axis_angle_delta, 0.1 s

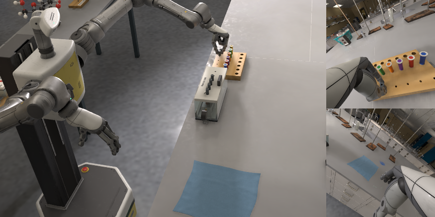R 521 -498 303, 0 0 -100, 100 0 0, 104, tips 9 -10 133, 25 112 135, 7 113 135, -11 113 131. L 720 529 61, -3 -18 -98, -96 -27 8, 2, tips 16 -36 134, 18 -60 136, 7 -49 68, -11 -46 60. Base. Camera 1076 -1348 1184, -28 74 -61, 95 28 -9

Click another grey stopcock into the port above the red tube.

right position: -0.1 0.0 0.0; rotation: 0.90 -0.43 -0.06 0.1
left position: 0.0 0.1 -0.4; gripper: 0.0; thumb: 0.2 -1.5 -0.5; index: 0.2 1.6 -0.6; middle: 0.0 0.1 0.1; ring: 0.0 0.1 0.1
base: 0.0 0.0 0.0
